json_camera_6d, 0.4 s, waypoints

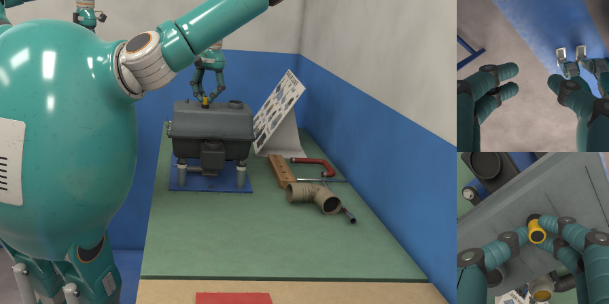R -64 -163 1440, -11 93 34, -90 -24 37, 5, tips 0 -10 144, 12 13 146, -12 10 146. L -477 -328 1601, -11 93 34, 77 30 -57, 30, tips 0 24 146, 12 -23 146, -12 -23 146. Base. Camera 572, 7 -94 -32
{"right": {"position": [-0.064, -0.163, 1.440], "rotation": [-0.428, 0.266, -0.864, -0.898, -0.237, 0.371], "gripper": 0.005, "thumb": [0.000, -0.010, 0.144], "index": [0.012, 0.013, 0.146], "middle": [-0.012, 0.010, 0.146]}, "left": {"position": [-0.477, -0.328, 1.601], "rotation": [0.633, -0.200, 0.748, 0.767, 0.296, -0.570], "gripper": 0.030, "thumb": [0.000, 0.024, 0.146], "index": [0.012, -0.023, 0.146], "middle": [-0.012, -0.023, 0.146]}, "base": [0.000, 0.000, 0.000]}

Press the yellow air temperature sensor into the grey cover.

{"right": {"position": [-0.064, -0.164, 1.438], "rotation": [-0.427, 0.263, -0.865, -0.898, -0.230, 0.374], "gripper": 0.000, "thumb": [0.000, 0.013, 0.132], "index": [0.012, -0.005, 0.138], "middle": [-0.012, -0.007, 0.138]}, "left": {"position": [-0.477, -0.328, 1.601], "rotation": [0.633, -0.200, 0.748, 0.767, 0.296, -0.570], "gripper": 0.030, "thumb": [0.000, 0.024, 0.146], "index": [0.012, -0.023, 0.146], "middle": [-0.012, -0.024, 0.146]}, "base": [0.000, 0.000, 0.000]}
